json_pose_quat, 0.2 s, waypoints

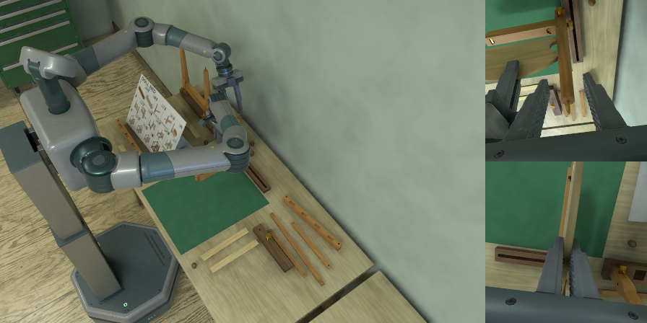R 595 -83 1019, -3 0 -100, 1 100 0, 9. L 710 -39 1133, -2 -43 -90, 100 -3 -1, 48. Base. Camera 5 -1095 2448, 35 49 -80, 83 -56 2
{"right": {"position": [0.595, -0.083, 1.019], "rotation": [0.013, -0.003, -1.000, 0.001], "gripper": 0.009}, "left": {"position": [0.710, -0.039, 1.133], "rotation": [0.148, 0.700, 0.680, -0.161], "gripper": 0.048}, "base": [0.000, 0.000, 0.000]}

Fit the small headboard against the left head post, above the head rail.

{"right": {"rotation": [0.012, -0.002, -1.000, 0.001], "gripper": 0.000}, "left": {"position": [0.709, -0.015, 1.155], "rotation": [0.133, 0.761, 0.621, -0.128]}}
